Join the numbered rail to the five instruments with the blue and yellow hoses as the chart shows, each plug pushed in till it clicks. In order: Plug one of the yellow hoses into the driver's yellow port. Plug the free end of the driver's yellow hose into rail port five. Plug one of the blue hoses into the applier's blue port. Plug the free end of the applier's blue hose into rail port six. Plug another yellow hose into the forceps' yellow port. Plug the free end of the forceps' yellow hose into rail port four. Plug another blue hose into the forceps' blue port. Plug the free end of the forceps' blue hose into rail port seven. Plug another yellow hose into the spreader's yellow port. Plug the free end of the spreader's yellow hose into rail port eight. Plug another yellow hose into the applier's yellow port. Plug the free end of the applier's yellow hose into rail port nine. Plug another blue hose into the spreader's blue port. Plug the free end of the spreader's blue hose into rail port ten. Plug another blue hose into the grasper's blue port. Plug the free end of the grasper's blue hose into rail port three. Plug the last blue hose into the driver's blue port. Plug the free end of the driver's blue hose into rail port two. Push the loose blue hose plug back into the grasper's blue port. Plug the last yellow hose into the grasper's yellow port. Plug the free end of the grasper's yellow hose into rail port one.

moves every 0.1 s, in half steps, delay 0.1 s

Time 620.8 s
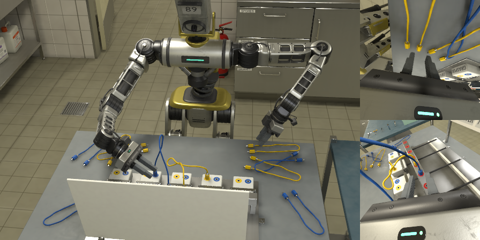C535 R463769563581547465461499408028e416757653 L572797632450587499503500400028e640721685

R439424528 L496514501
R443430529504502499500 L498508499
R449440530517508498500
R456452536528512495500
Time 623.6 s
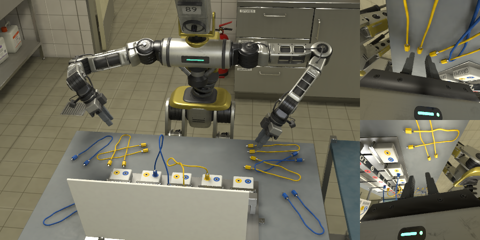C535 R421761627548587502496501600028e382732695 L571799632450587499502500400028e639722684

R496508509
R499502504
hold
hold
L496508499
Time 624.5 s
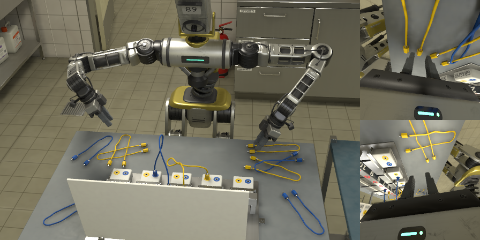C535 R420762628548588502497499600028e382732696 L569804632450587499502500400028e639723679

L487530501
L490522499
L494514500500500500472
hold
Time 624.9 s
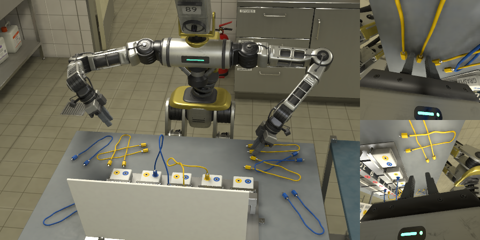C535 R420762628548588502497499600028e382731696 L566809632450587499503500400027e638725676

hold
hold
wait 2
L498498499
L496486499
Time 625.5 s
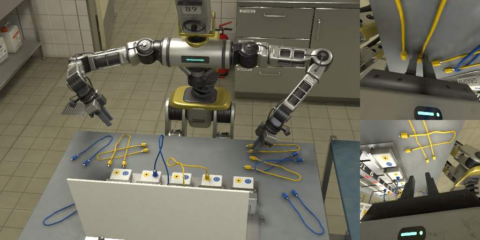C535 R420762628548588502497499600028e382732696 L566809632450587499502500400015e638725676

L495462497496502499500
L492442498494504498500
L489420495488508497500
L483404494482512497500
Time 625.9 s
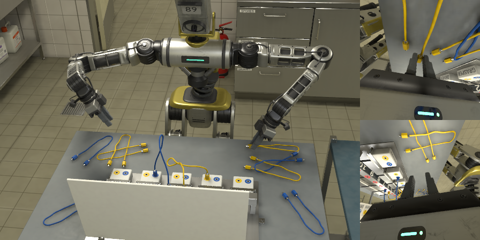C535 R420762628548588502497499600028e382732696 L565799632451587497500497400015e639723679

L477392492480516497500e502498523
L475386492479516494500e501504511
L475386492477516494500e501502498
L476386490476518496500e498500483
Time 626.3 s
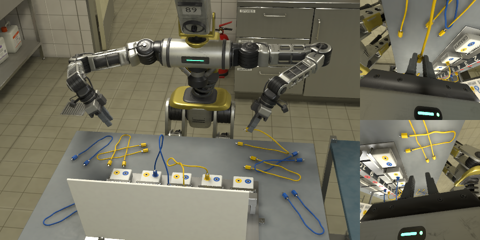C535 R420762628548588502497499600028e382732696 L560772629454588487487478403015e640722684

L476386490478518496500
L477386492479518494500
L479384494477516492500
L481382493477516492500
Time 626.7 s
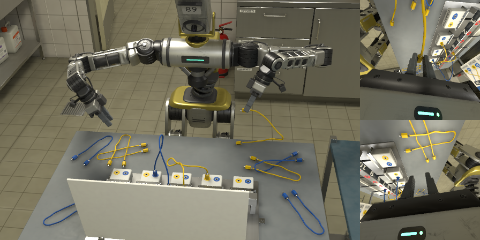C535 R420762628548588502497499600028e382732696 L555746628456587477474463411015e638721675

L479384493477518492500
L475388493478518490500
L460404494478516490500e462444422
L442426493478516490500
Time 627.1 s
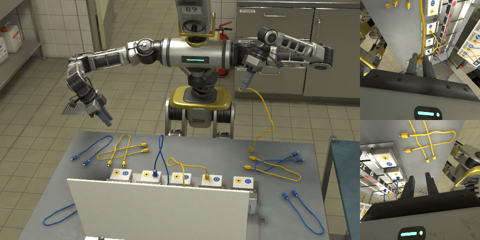C535 R420762628548588502497499600028e382731696 L549723626459585467460451423015e632712659

L419452494478516488500
L399472492481516487500
L386484493479516486500
L382488494478516488500
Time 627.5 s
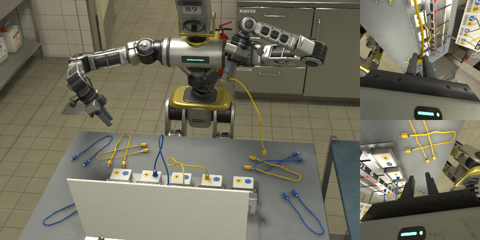C535 R420762628548588502497499600028e382731696 L528715625464583459445445437015e614697639

L381490496478516488500e386434446
L382490494479516486500
L382490494479516486500
L384490495479514486500
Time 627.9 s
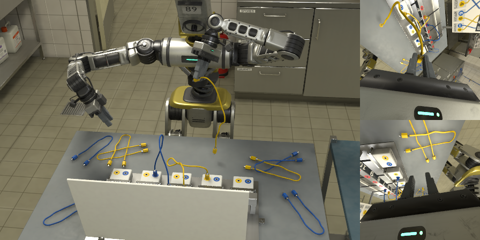C535 R420762628548588502497499600028e382731696 L502713624467580450433443453015e587683629

L384488495479514484500
L384488495479514484500
L384490493479514484500
L386492493479514484500
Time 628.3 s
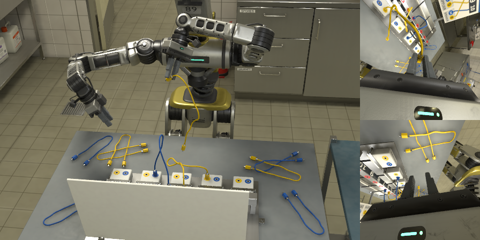C535 R420762628548588502497499600028e382731696 L476711623471576441421446469015e559676631

L399500492482514483500
L415514493482514483500
L446540492480514482500
L477568492480514480500
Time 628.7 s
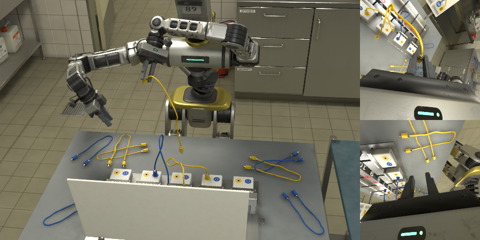C535 R420762628548588502497499600028e382731696 L457715622475570433412455485015e540676636

L506592491483512479500
L523606491485510480500e487518493
L529612493485512480500
L533610492483512477500
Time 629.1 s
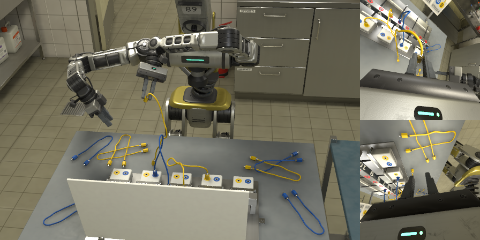C535 R420762628548588502497499600028e382731696 L460734620479565427406466497015e537679635

L538608489483510477500
L545604485485508478500
L555598479486508476500e490548477
L561594472486508476500e505572458
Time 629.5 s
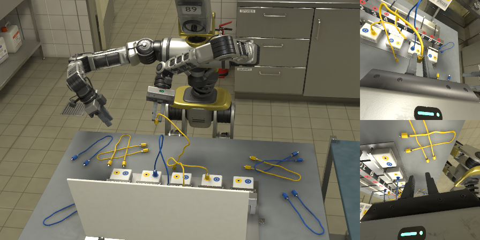C535 R420762628548588502497499600028e382731696 L469758617484559421402483508015e532686633

L564592469489506481500e516578455
L564590469491504485500e520572462
L553578464494504490500e522554473
L541564455497502495500
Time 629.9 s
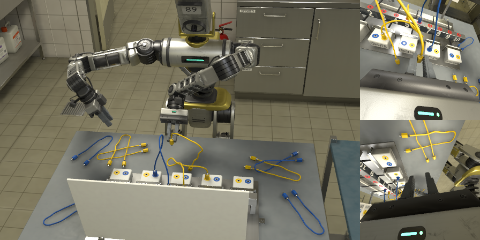C535 R420762628548588502497499600028e382732696 L484780609488554417401498514015e536704623

L524544440499500498500
L506526429
L496514427
L492508428e516502494
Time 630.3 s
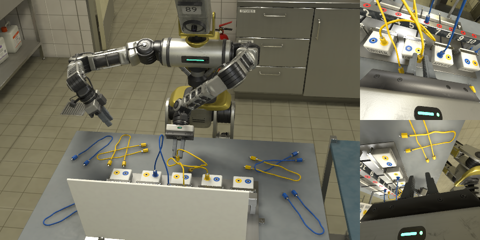C535 R420762628548588502497499600028e382732696 L486787595489553416401500513015e541708620

L491508440e509502496
L493510457e501508498
L496514474
L499516489
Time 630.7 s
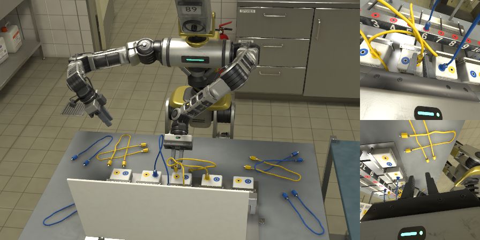C535 R420762628548588502497499600028e382731696 L485789584488553416401500513015e542710619

L499512498
L500506500
hold
hold
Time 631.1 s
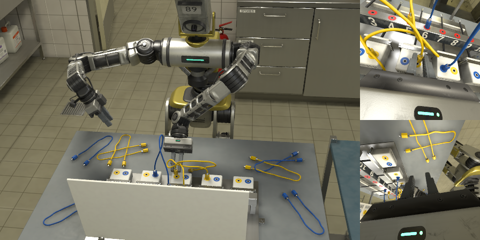C535 R420762628548588502497499600028e382731696 L485791584488553416401500514015e542711619

hold
L499502502
L501504502
L503506503498500499500
L501510502
L499510502
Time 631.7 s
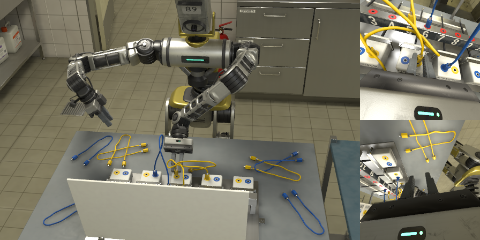C535 R420762628548588502497499600028e382731696 L485792584488553416401500514015e541713619

L500510500
L500512500
L499516502
L499518502
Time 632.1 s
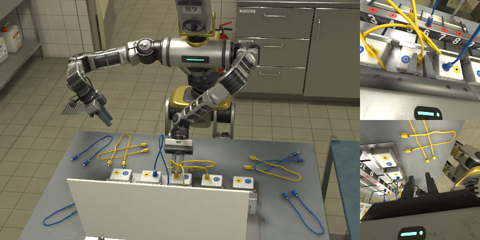C535 R420762628548588502497500600028e382731696 L485794584488552415401500513015e541714619

L499520502
L499524502504502499500
L499526502
L499526502e507524496
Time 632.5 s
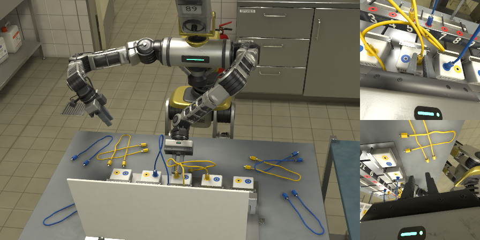C535 R420762628548588502497500600028e382731696 L485795584488551415401500514015e540716619

L500502500502500501500e500498500
L500502500504500499500e502488501
L500502500504500499500e500498500
hold
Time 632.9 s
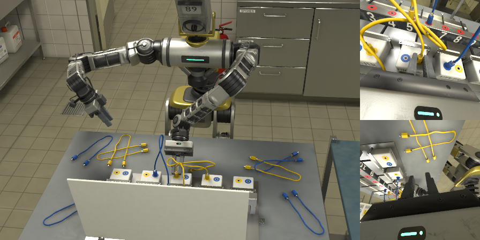C535 R420762628548588502497499600028e382731696 L485795584488551415401500514015e541715619

hold
hold
L499506502504500499500
L499510502
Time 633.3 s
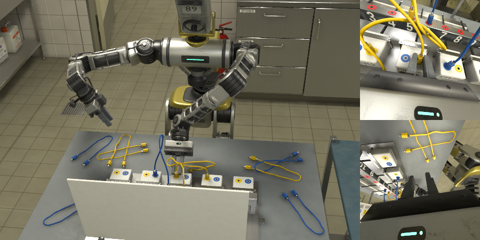C535 R420762628548588502497499600028e382731696 L485795584488551415401500514015e541715619

hold
hold
L499508502
L499506502504502501513
hold
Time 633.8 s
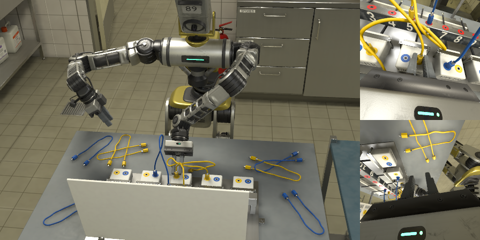C535 R420762628548588502497499600028e382731696 L485795584489552415401500514015e541715619

hold
R500500500
L499498502
L502494509
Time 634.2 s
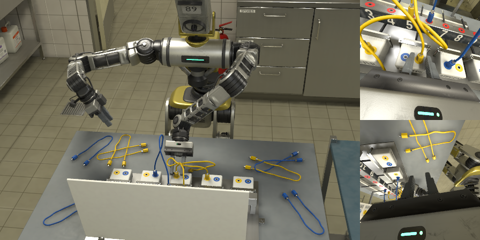C535 R420762628548588502497499600028e382731696 L485796585488553416401500514028e541715619

L503486519
L504470532
L505456543501500498500
L505452545509500498500e507456506
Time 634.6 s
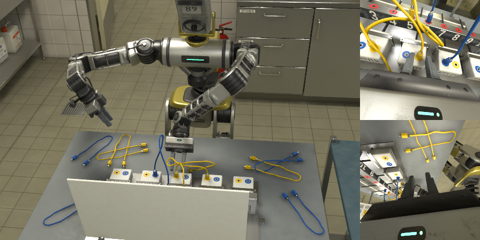C535 R420762628548588502497499600028e382731696 L486791590488553416401500514028e542711619

L504458540519498497500
L502476533533498494500
L499496529545500493500
L497512526555500494500
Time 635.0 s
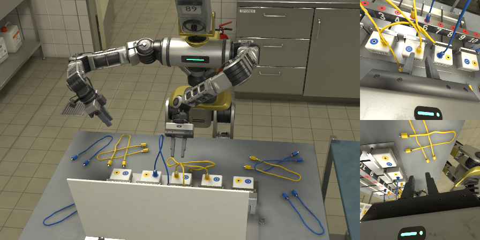C535 R420762628548588502497499600028e382731696 L487784598490565424401500514028e546704619

L495520526560500493500
L493522527558500492500
L493522527551500495500
L494520523538502497500e505520495
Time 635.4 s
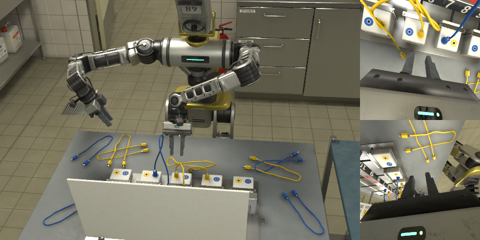C535 R420762628548588502497499600028e382731696 L485788605495593463401500514028e554707617

L495516517523500498500
L499510512511500497500
L498506508
L499504502
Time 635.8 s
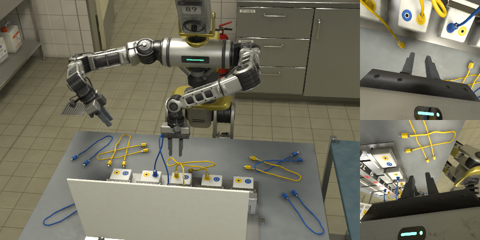C535 R420762628548588502497499600028e382731696 L485791608496597478401500514028e553709617

hold
hold
hold
L507504498500492500500
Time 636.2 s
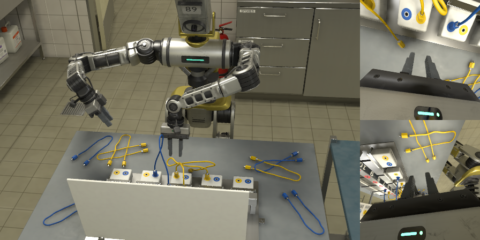C535 R420762628548588502497499600028e382731696 L485791608496597478401500514028e553709617

L514508495500480500500
L523512491502466501500
L532516488502452501500
L539520485502444501500
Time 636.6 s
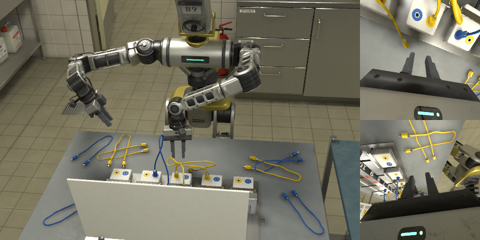C535 R420762628548588502497499600028e382731696 L490794606502598478401499489028e554711616

L541522484501442498500
L539524483499448498500
L535526486498458499500
L525530490500474500500
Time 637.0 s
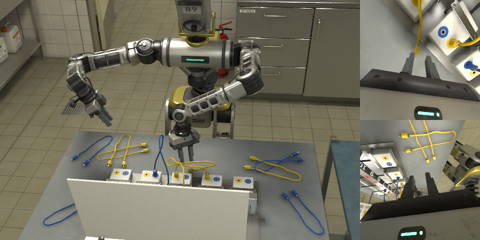C535 R420762628548588502497499600028e382731696 L497798603510598480411500455028e556713616

L515532491500488500500
L508532492
L503528495
L501522496
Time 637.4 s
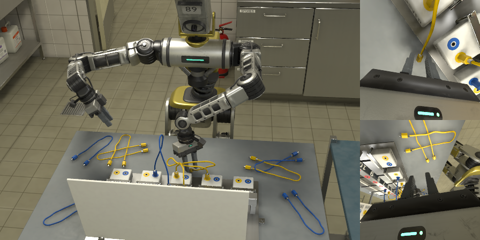C535 R420762628548588502497499600028e382731696 L500806601512598481415500447028e557718615

L501514498500500500472
hold
hold
L500500500
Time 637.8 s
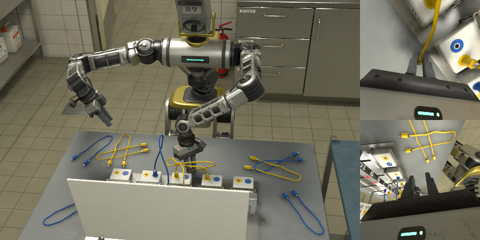C535 R420762628548588502497499600028e382731696 L501808601512598481415500447014e557719615

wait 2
L500494500
L500484500500502500500
L500464500499508502500
L500444500498514506500e522460502
L500424500495526511500e542446505
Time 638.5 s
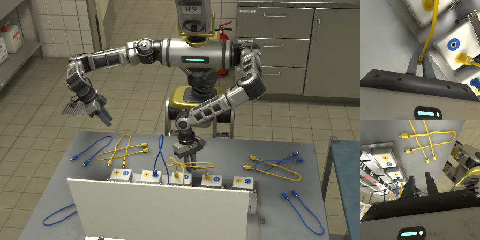C535 R420762628548588502497499600028e382731696 L500802601509598480413499451014e560714615

L498406501494540515500e560440509
L498394501491550518500
L499388502489554520500
L501386496487554519500
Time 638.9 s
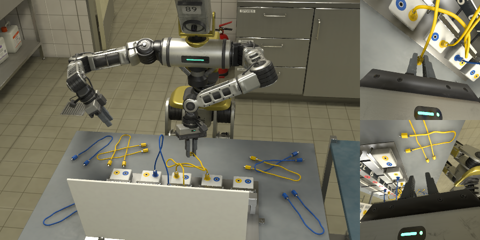C535 R420762628548588502497499600028e382731696 L500781601490596474403485481014e576701618

L503388488483554518500
L508394475479554519500
L512400462477554519500e578492533
L518410447473550518500
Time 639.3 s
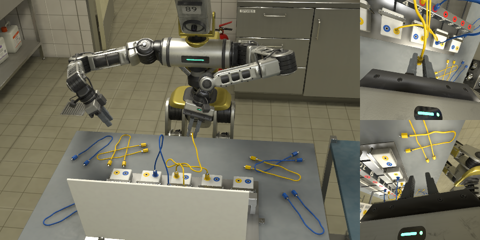C535 R420762628548588502497499600028e382731696 L502756598465589471407471525014e594697625

L521424435468548519500
L524444424466548518500
L523462413465546516500
L512478404461544517500
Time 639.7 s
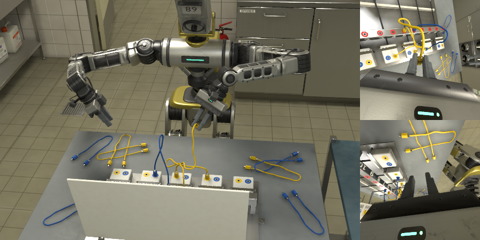C535 R420762628548588502497499600028e382731696 L506741582442575468428470563014e605705629

L502492397459540516500
L495504400457536516500
L486516412457534516500
L486540434464528513500
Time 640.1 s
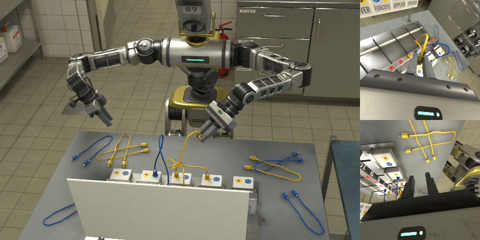C535 R420762628548588502497499600028e382731696 L506740561424557468453486587014e602719624

L489566456473520509500
L493590478484510506500
L498606493493504502500
L500606500
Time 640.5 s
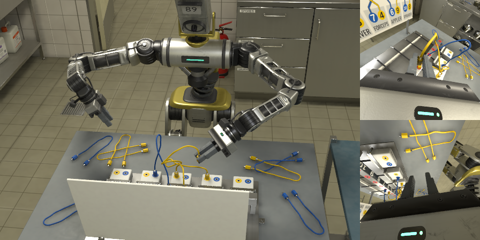C535 R420762628548588502497499600028e382731696 L505756552417546470465499594014e598734623

L498600501
L498582501e490538506
L499562502e491528504
L502540501e495520505
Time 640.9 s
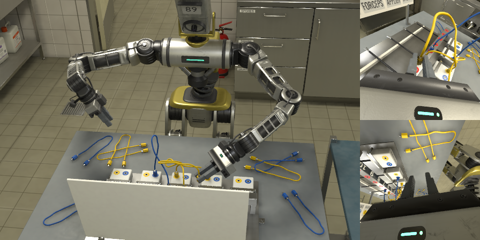C535 R420762628548588502497499600028e382732696 L504776552417546470466500594014e596744624

L500522500e495512503
L500512500e498506501
L500506500e499504502
L500504500e500500500
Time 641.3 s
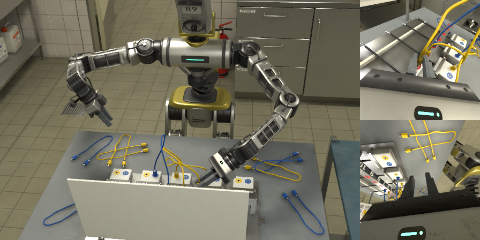C535 R420762628548588502497499600028e382731696 L505781552417546470466500594014e595746625

hold
hold
hold
L500502500498500501500
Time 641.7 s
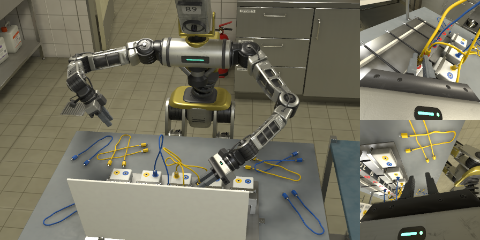C535 R420762628548588502497499600028e382731696 L504781552417546470466499594014e595745625

L500504500
L499508502499500502500
L500510500
L498512499
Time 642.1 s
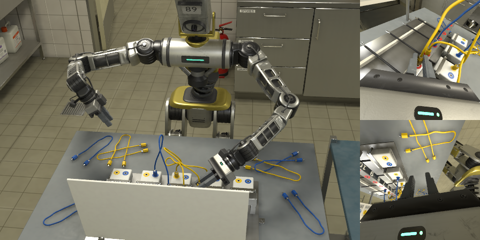C535 R420762628548588502497499600028e382731696 L504783552416545469466500594014e595747625

L498510499
L500510500
L502514501
L502516501
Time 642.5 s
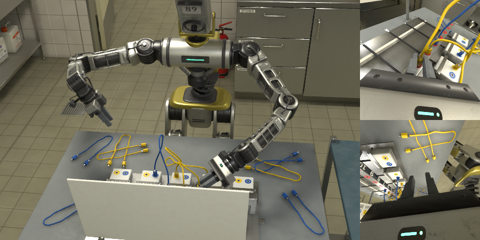C535 R420762628548588502497499600028e382731696 L504784552416544469466500594014e594748626

L502518501
L502522501
L502524501
L504528501
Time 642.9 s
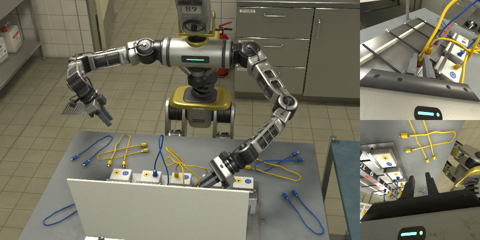C535 R420762628548588502497500600028e382731696 L504785552415543469465500594014e594750626

L504532501
L504536501
L504538501
L504536501
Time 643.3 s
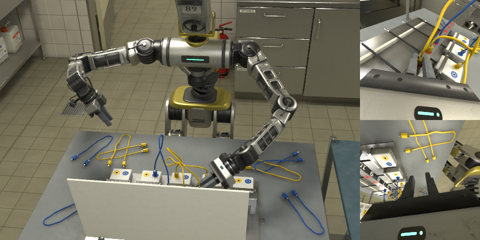C535 R420762628548588502497500600028e382731696 L504786552415542469466500594014e593751626

L506540502
L501504498500500500500
L501504498503500497500
hold
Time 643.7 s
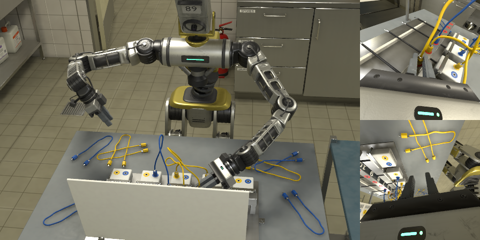C535 R420762628548588502497499600028e382732696 L504786552415542469466500594014e594751626

hold
hold
hold
L504508501501500496500
L504512501
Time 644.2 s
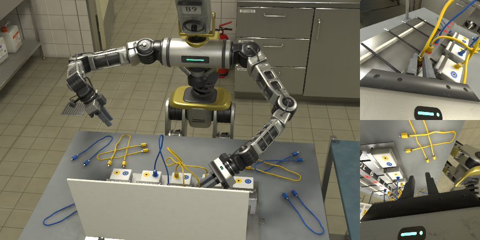C535 R420762628548588502497499600028e382731696 L504786552415543469466500594014e594750626

hold
hold
hold
R498504499496494501500 L504510501
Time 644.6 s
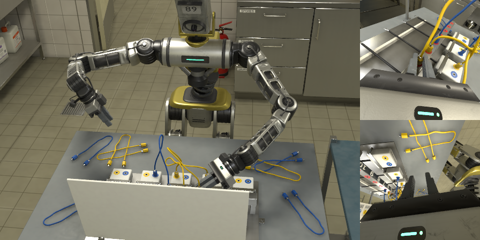C535 R420762628548588502497499600028e382731696 L504786552415544469466500594014e593750626

R494506500491486502500 L504508501501500496514
R489508501484474506500
R485510500477464509500 L504504501
R483514502473454509500 L512494503
